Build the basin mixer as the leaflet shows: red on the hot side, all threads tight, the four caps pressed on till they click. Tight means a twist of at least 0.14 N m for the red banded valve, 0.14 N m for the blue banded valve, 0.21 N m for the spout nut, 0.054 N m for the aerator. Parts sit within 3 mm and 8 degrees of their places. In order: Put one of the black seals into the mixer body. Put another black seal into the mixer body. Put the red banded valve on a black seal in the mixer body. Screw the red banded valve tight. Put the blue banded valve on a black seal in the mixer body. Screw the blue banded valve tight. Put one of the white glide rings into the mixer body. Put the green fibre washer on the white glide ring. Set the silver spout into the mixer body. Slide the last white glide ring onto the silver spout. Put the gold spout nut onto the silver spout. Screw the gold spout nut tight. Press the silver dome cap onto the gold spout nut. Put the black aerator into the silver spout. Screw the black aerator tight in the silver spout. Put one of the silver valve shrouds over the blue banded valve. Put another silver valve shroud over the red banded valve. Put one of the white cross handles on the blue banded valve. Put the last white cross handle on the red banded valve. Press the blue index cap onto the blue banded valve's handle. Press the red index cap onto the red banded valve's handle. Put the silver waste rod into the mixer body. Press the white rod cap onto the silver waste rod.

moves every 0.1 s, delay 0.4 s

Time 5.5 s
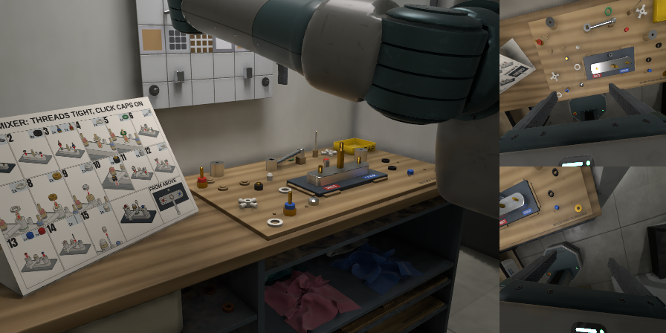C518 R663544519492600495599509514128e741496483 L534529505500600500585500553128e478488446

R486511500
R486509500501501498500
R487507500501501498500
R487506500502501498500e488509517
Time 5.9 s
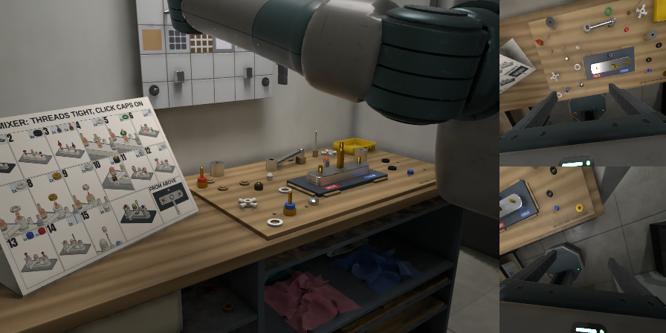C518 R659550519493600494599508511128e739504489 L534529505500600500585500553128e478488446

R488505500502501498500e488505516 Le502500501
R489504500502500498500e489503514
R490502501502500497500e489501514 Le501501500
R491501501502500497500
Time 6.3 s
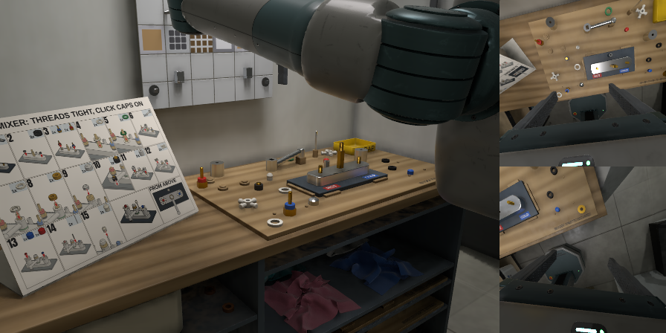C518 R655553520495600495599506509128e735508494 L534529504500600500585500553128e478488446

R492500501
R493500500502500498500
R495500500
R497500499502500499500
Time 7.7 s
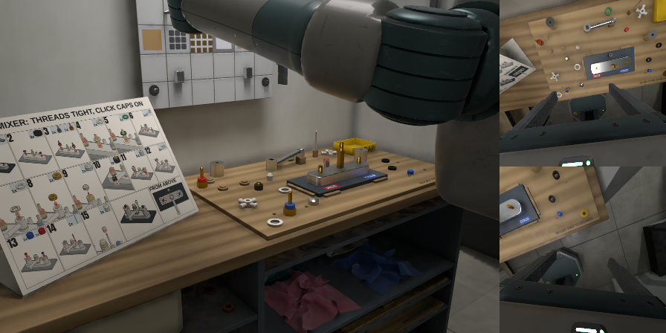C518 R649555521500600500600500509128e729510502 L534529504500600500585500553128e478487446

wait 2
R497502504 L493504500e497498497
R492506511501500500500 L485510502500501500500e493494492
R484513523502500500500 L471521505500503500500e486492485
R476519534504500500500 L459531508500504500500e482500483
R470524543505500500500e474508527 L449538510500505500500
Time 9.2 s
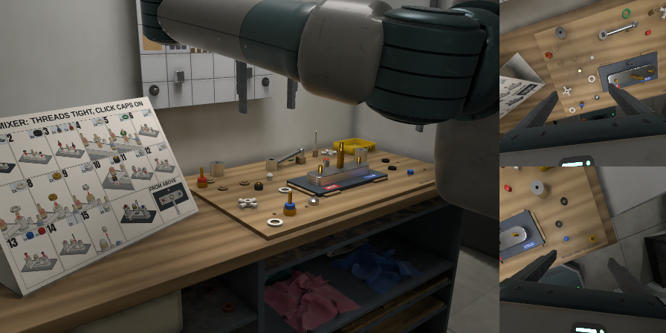C518 R634568543500600507600500509120e715514515 L509549511500600499589500546110e468494437

R466529551507500500500 L443543512501505501500
R469529547506500500500 L447543511501505501500
R473527540506500500500 L453541509500505501500
R481524528 L467534506
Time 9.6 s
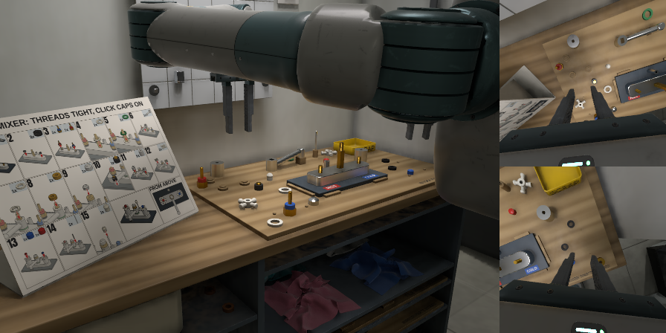C518 R623577560499599513600500509040e704520522 L491563515501600499591500541040e464503434

R489519516 L480525503
R495512507 L491515501
hold
L499502499501500500500
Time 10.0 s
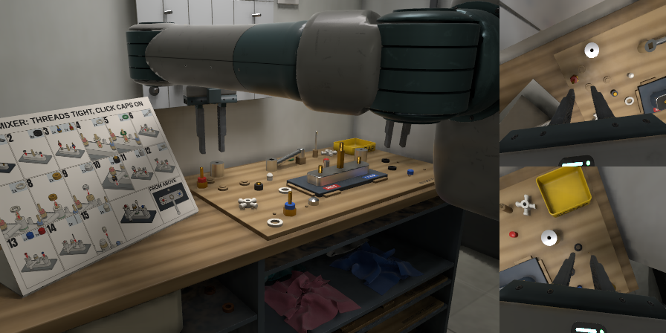C518 R613587575499598518600499509038e692524528 L474577519500600499593500536040e463510434

hold
hold
hold
hold
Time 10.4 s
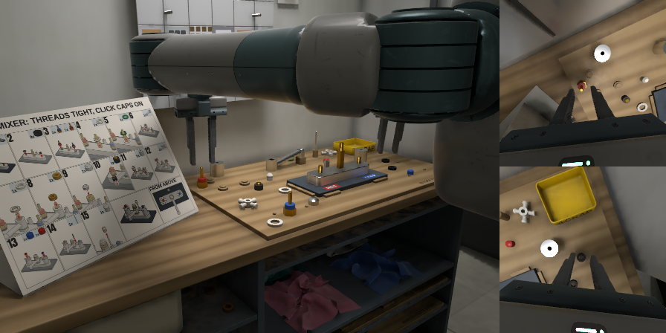C518 R611593579499598520600499509038e689526529 L469584520500600499594500534040e464514434

hold
hold
L500498497
hold
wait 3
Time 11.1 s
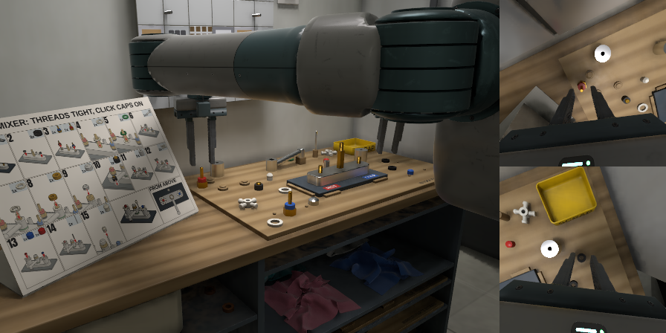C518 R610593579499598521600500509038e689526529 L469584520500600500594500534040e464514434

R500503499
R499507500
R499513500
R498516500
R499516499500500501500
R499512499
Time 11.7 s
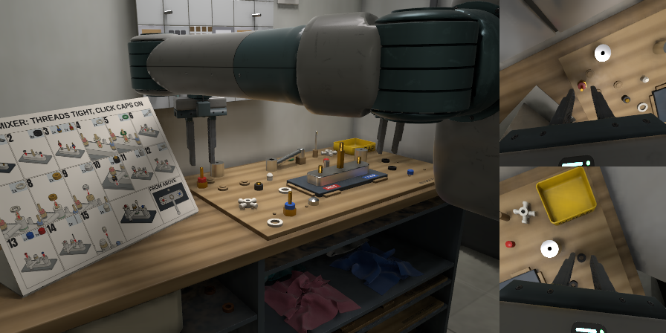C518 R610593579499598521600500509038e689526529 L469584520500600500594500534040e463514434

R500507499
hold
hold
hold
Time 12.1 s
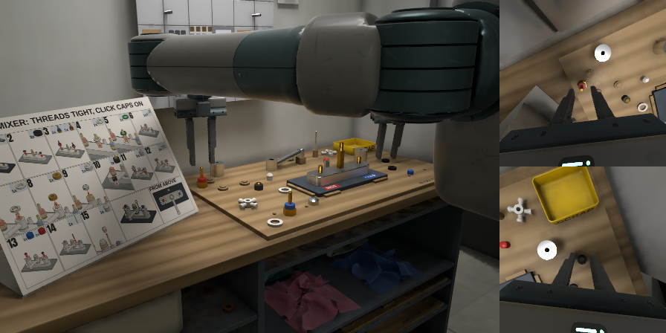C518 R610598580498598520600500509038e688529529 L469584520500600500594500534040e463514434

R500500499500500500462
hold
hold
hold
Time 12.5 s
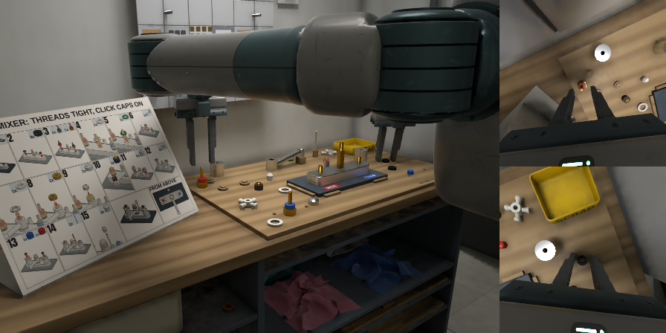C518 R610600580498598520600500509038e688529529 L469584519500600500594500534040e463514434

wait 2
R498493497
R495486494
R487479484501495500500
R477475473501490500500
R467474462500485500500
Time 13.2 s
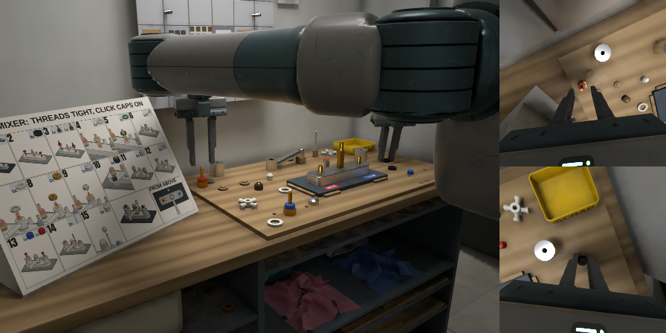C518 R610600580498598520600500509023e688529529 L469584519500600500594500534040e463514434

R461475456500482500500
R458477451500480499500
R457478449500480499500
R456478449500480500500
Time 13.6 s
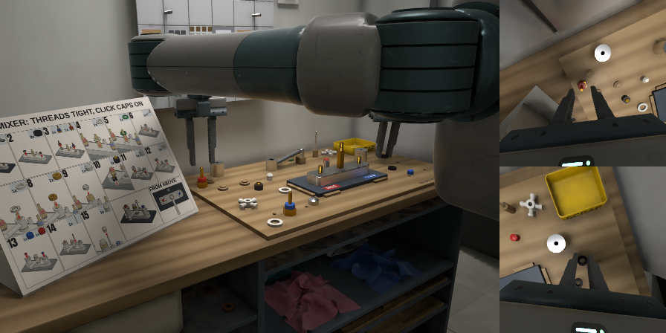C518 R604593573496598521599500517023e687527530 L469584519500600500594500534040e463514434

R457479449499480500500
R460482452499481500500
R464487458499482500500
R475496469500488500500
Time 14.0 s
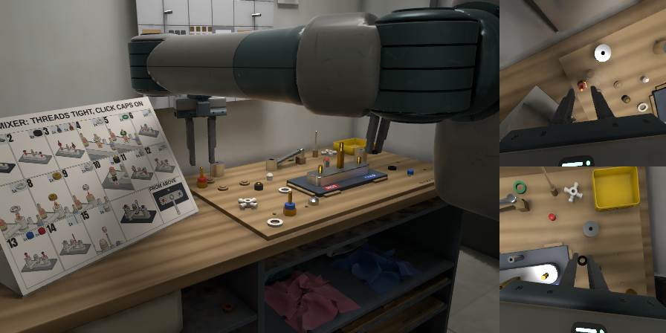C518 R591586558492598520592500538023e680526533 L469584519500600500594500534040e463514434

R484504481500493500500
hold
R497503495 L501499499
hold
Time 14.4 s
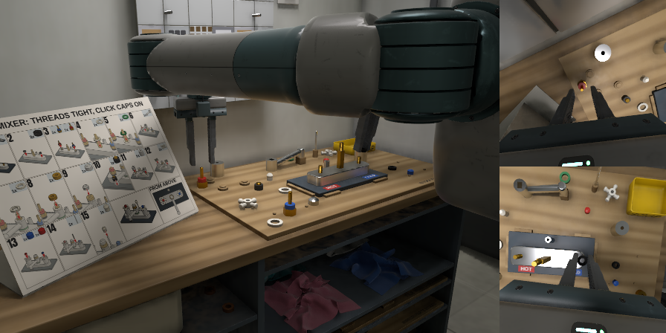C518 R580582545489598518584500554023e673525535 L468584519500600500594500534040e463514434

R500500498
hold
hold
hold
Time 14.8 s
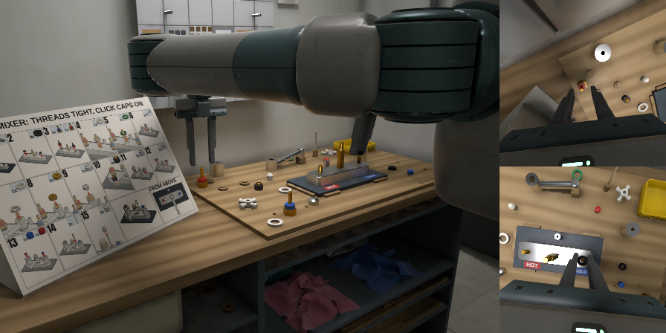C518 R577583542488598517582500557023e669526535 L469584520500600500594500534040e463514434

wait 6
R502501500
R503503501
R503506500
R502508500
R501510499
R500511499
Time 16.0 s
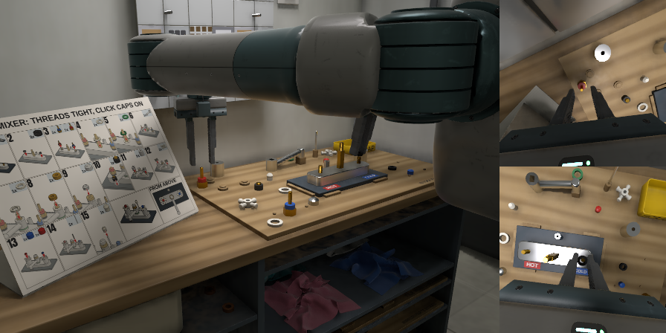C518 R577584542488598517582500557023e670527535 L469584519500600500594500534040e463514434

R500510499
R500509499
hold
hold
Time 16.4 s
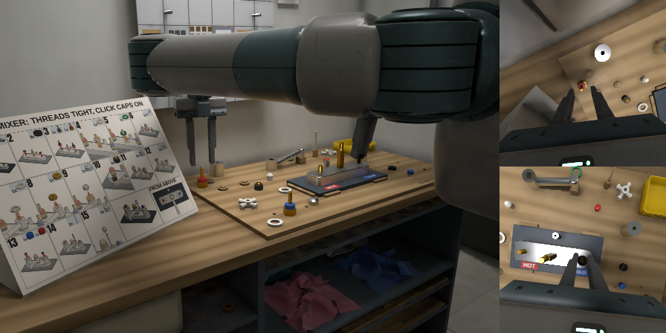C518 R578587542488598517582500557023e670528535 L469584519500600500594500534040e463514434

hold
hold
R500499499500500500515
hold
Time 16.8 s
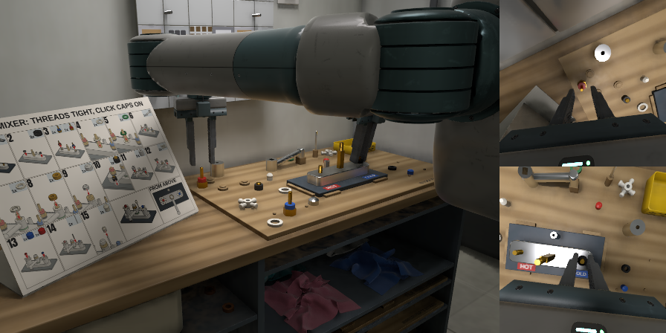C518 R578589542488598517582500557023e670530534 L469584520500600500594500534040e463514434

hold
hold
hold
hold
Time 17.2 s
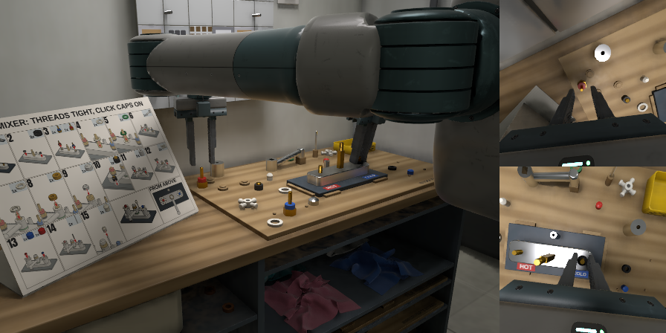C518 R578590542488598517582500557038e670530534 L469584519500600500594500534040e463514434

R501491499
R504482501
R516473507498503499500
R529470514495507497500
R545476521492511495500e525480496
R555484526490514494500
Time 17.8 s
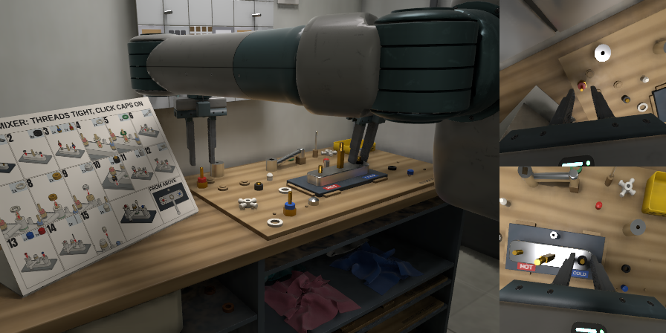C518 R578588542488598517582500557038e671529535 L469584520500600500594500534040e463514434

R560497528488517494500
R558507527488517494500
R548522522490513496500
R537532517
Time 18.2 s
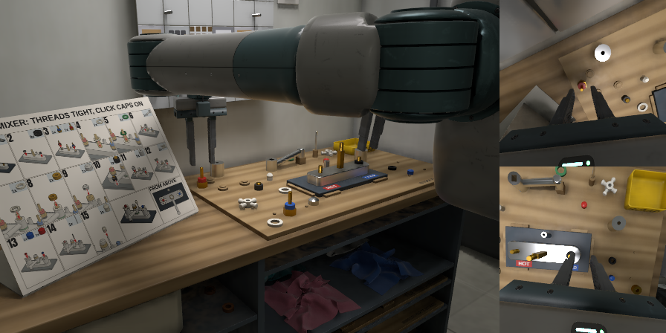C518 R587581547492599513586500551038e675524534 L469584519500600500594500534040e463514434

R523533511
R513527505500501499500
R505516502
hold
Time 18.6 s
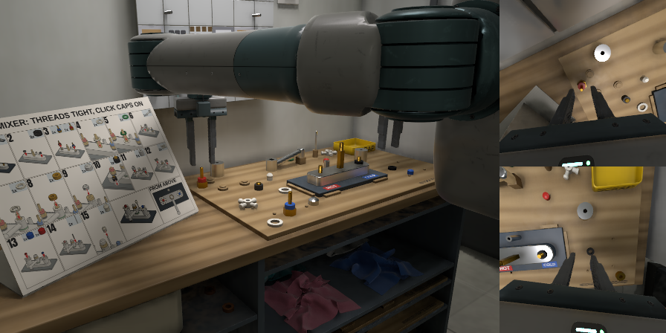C518 R606585557499600500594501535038e687523530 L469584520500600500594500534040e463514434

hold
hold
hold
hold
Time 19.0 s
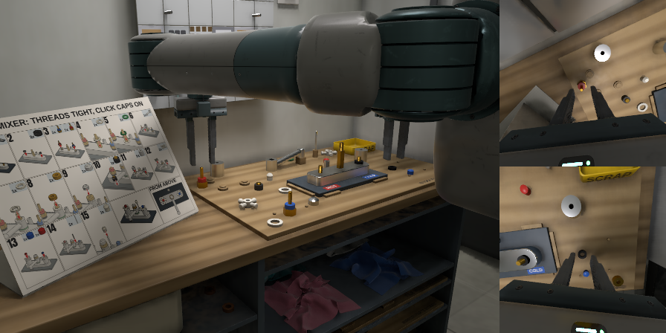C518 R609592558500600499594500534038e689526529 L469584520500600500594500534040e463514434

hold
R500503498
R500508498
R499514498
R499518498
R499517498
R499513499
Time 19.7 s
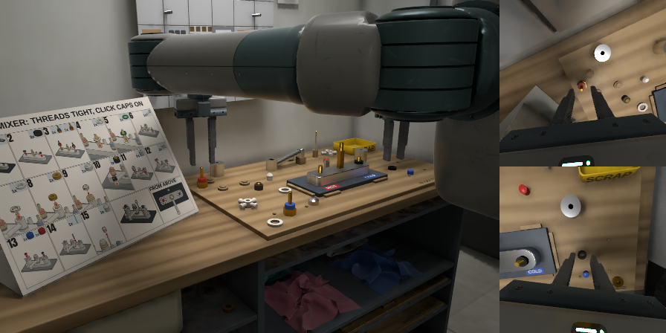C518 R609593558500600500594500534038e689526529 L469584520500600500594500534040e463514434

R500508499
hold
hold
hold
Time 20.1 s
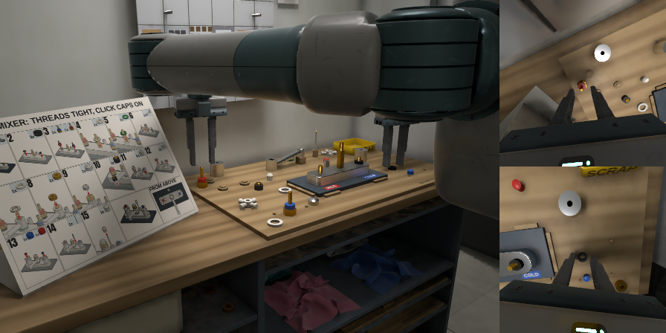C518 R609599558500600500594500534038e689529529 L469584520500600500594500534040e463514434

R500499499501500500462
hold
hold
hold
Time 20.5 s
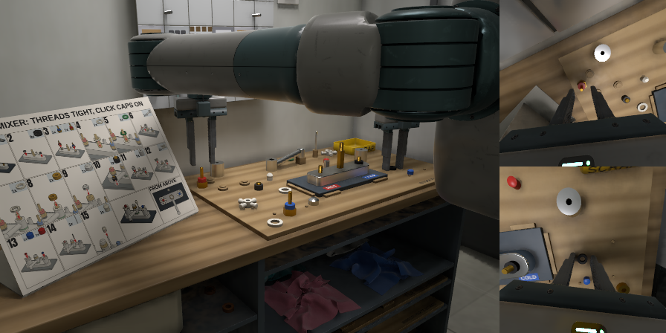C518 R609600558500600500594500535038e689529529 L469584520500600500594500534040e463514434

hold
hold
hold
hold
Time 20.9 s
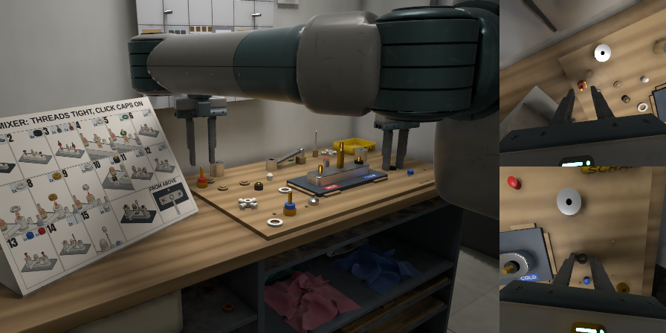C518 R609600558500600500594500535033e689529529 L469584519500600500594500534040e463514434

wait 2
R499491498
R498482497
R490466493
R481455487
R469451480500495500500
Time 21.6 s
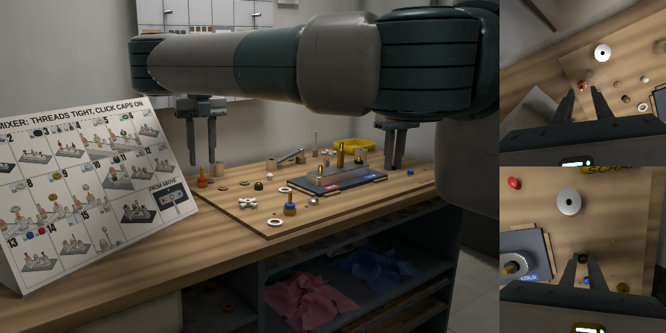C518 R609600558500600500594500535024e689529529 L469584520500600500594500534040e463514434

R459453474499490499500
R452459469499486499500e456485516
R447465466499485500500
R445470464500485500500
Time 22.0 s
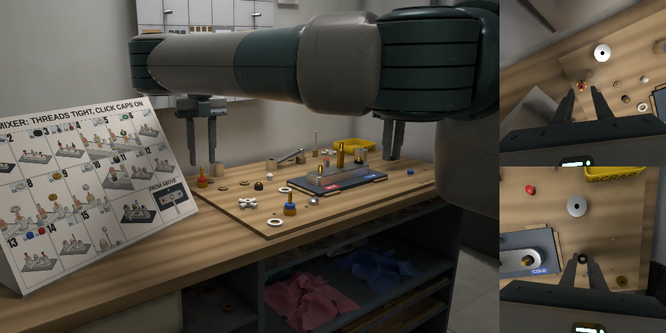C518 R605590556500600501594500535024e688526530 L469584520500600500594500534040e463514434

R443473463500485500500
R442476462500485500500
R441479462500484500500e437490507
R440484461500482500500e438481505
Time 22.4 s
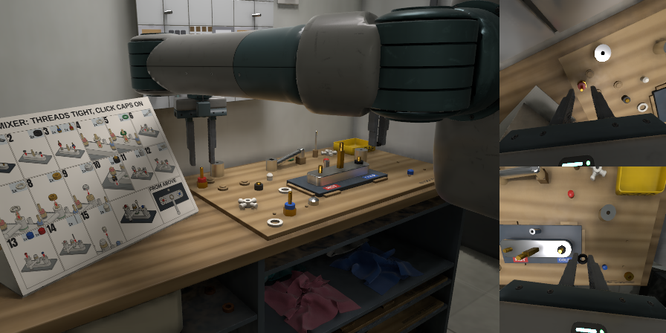C518 R590578547500600500588500548024e676522534 L469584520500600500594500534040e463514434

R440490461500481500500e437481502
R442501462500483500500e440490499
R446512465500487501500
R456527471500492501500
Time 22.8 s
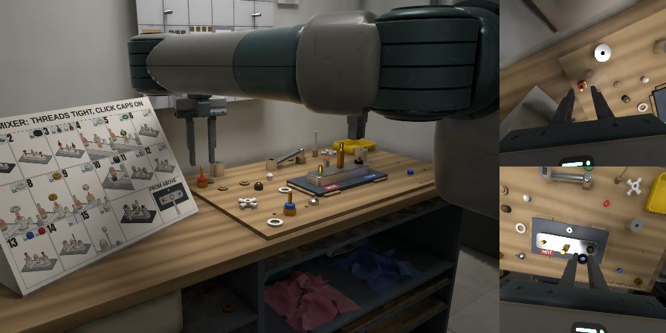C518 R569570533501600500577499564024e652517538 L469584520500600500594500534040e463513434

R468537479
R482536487
R492529494
R498517497
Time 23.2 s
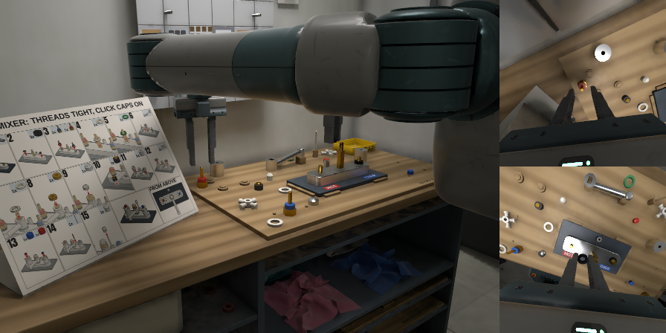C518 R552573522501600500565499576024e634515537 L468584519500600500594500534040e463514434

hold
hold
hold
hold
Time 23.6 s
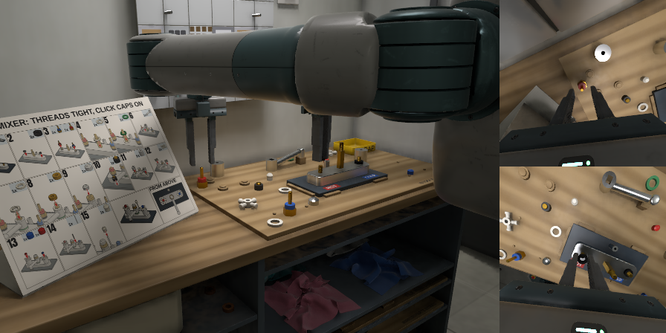C518 R547582519500600500564500576024e630520536 L468584519500600500594500534040e463514434

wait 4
R501502499 L500504499
R501504499 L500511499
R501508499 L500522499
R501510499 L499529499
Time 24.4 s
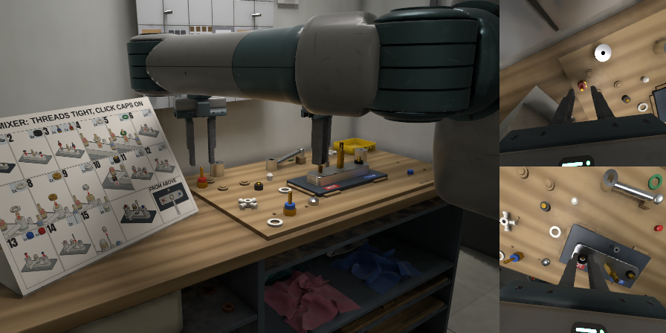C518 R547584519500600500564500576024e630522536 L468584519500600500594500534040e463514434

R501511499 L499532499
R501511499 L499531499
R501510499 L499525499
R501509499 L500518499
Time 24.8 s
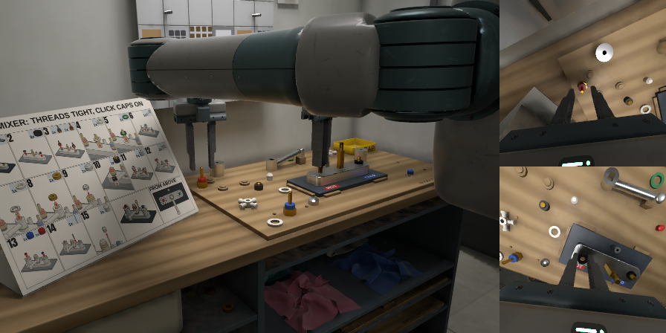C518 R547585519500600500564500576024e630523536 L468588519500600500594500534040e463516434

hold
L501504499
hold
hold
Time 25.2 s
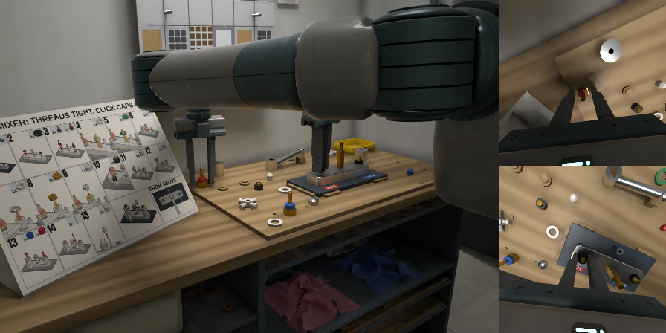C518 R547589519500600500564500576024e630525536 L468598519500600500594500534040e464521434

hold
R500500499500499500515
hold
hold
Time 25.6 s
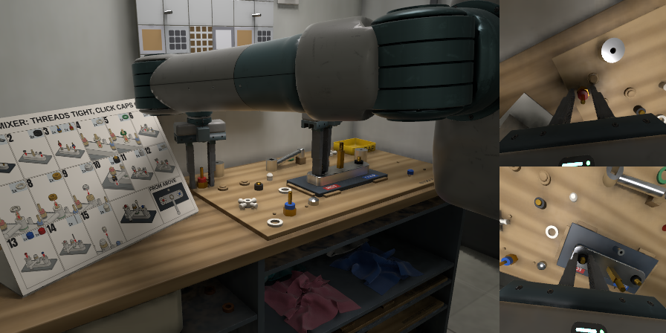C518 R547590519500600500564500576024e631526536 L468600519500600500594500534040e464522434

R500499499500500500500
L500499499500500500460
hold
hold
hold
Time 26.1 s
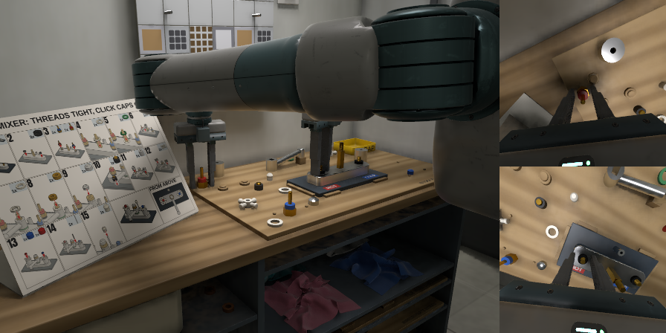C518 R547590519500600500564500577038e630526536 L468600519500600500594500534040e464522434

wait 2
R502492500 L504491499
R503482503 L510484499500497500500
R507470515500501500500 L520480499500483500500
R512462527500503500500 L530480499500466500500
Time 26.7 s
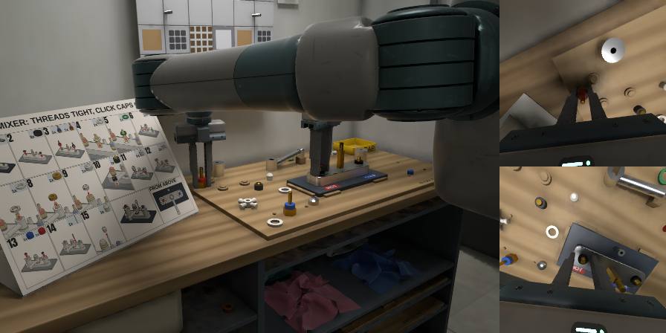C518 R547590519500600500564500577039e630526536 L468600519500600500594500534024e464523434

R518461540500505500500 L540483499500453500500
R522465548500506500500 L546486499500445500500
R523470553500506500500 L550488499500442500500
R524474555500506500510 L551488499500441500500
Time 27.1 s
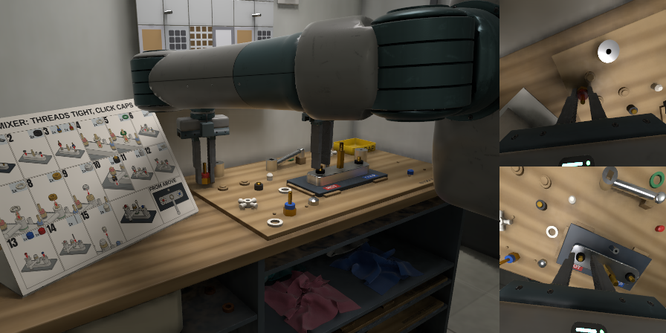C518 R548585522500600500564500577039e631523536 L471596519500600500590500543024e464521434

R525475556500506500500 L552488499500440500500
R525476556500507500500 L553488498500440499500
R525476556501507500500 L553488498500439499500e514496515
R525476558501507500500 L554488498500439499500
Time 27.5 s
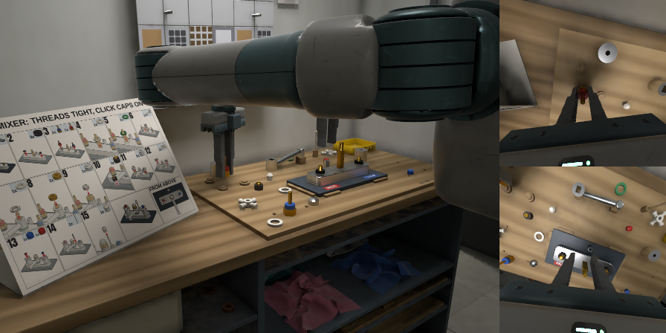C518 R555573539500600500569500572049e640515538 L487591520499600500544500590024e466519437

R525476558501506500500 L555488498500438500500
R526476559501506500500 L555488498500437500500
R525476558501507500500 L555488498500437500500
R524478554501506499500 L555488498500437500500
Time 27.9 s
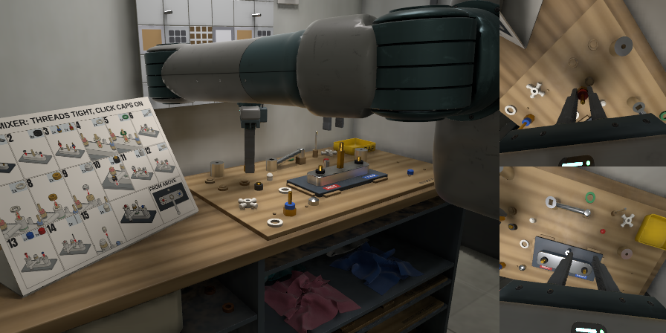C518 R562567556500600499574501567049e644512538 L502588520500600500487500599024e469518440

R522480548501506499500 L555488498500437500500
R517484537 L555488498501436500500
R512488526501503500500 L554489498501436499500
R506492514 L548491498501440499500
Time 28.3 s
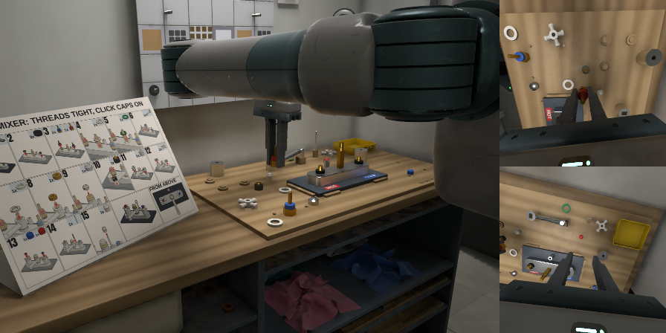C518 R571558577500600499579501561049e645506538 L522584520499600500421500561024e476516447

L540495498500448499500
L530502498500465500500
L520507498500481500500
R500499499 L510507498500492500500
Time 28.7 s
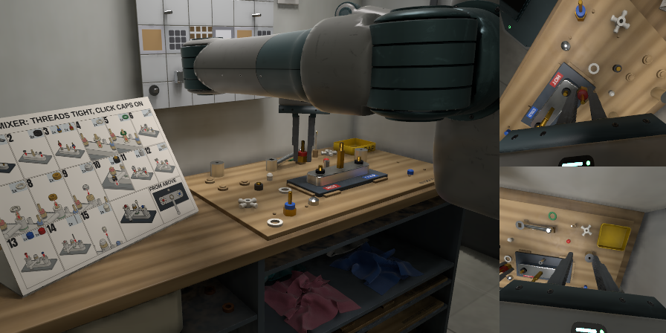C518 R575555587500600499581501558049e643504538 L537581520500600500400500505024e482516453

L505504498
hold
hold
L500499499
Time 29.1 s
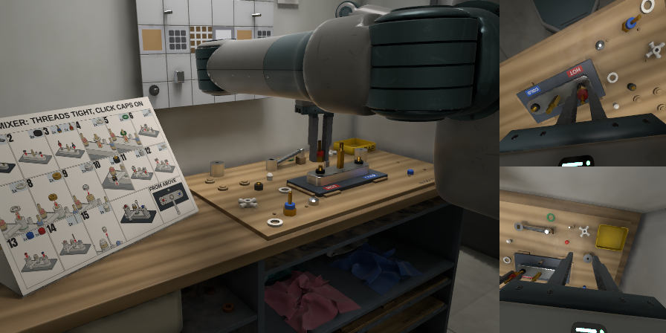C518 R576554588500600499582500558049e643503538 L547583519500600500406500467024e489517457

hold
hold
hold
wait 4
R499499497
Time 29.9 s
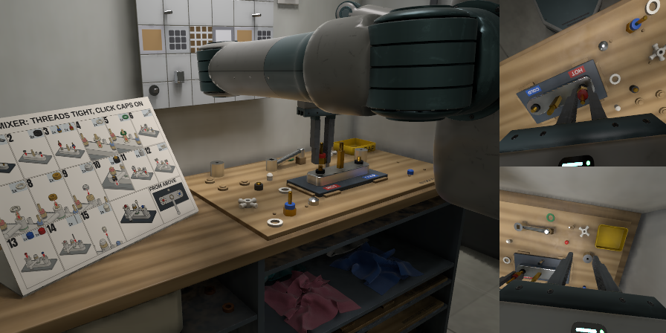C518 R576554588500600500582500558049e643503538 L548583519500600500406500466024e489517457

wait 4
L500501499
L500503499
L500506499
L499507499
L499508499
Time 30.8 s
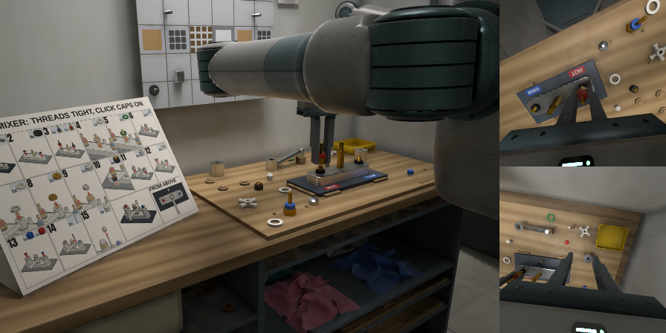C518 R575554588500600500582500558049e643503538 L547583519500600500406500466024e489517457

L499507499
hold
hold
hold
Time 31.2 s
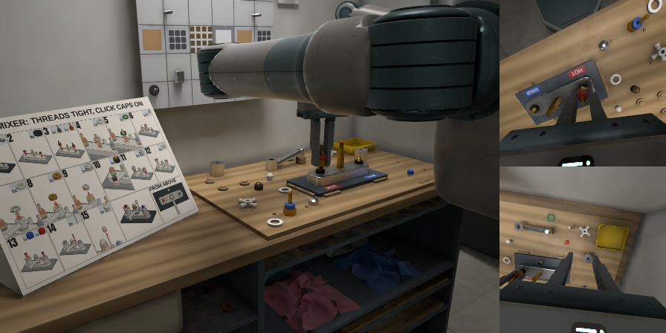C518 R575554588500600500582500558049e643503538 L547585520500600500406500466024e489519457

L500500499500522500500
L500500499500544500500
L500501499500562500500
L500501499500570500500
